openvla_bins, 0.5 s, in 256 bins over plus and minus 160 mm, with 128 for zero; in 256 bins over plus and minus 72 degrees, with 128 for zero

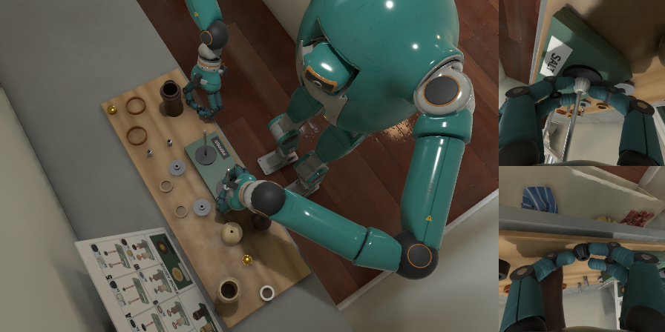R -143 -155 1102, -24 72 65, 79 53 -30, 17, tips 0 -18 130, 12 17 131, -12 16 130. L -63 56 1000, -43 -5 90, -47 87 -18, 15, tips 0 17 130, 12 -17 132, -12 -12 129. Base. Camera 1010, 9 -34 -94

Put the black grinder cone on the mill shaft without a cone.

128 128 128 128 128 128 1 128 135 126 128 122 126 128 122 126 128 128 128 128 128 128 60 128 133 127 128 123 127 128 120 129 128 128 128
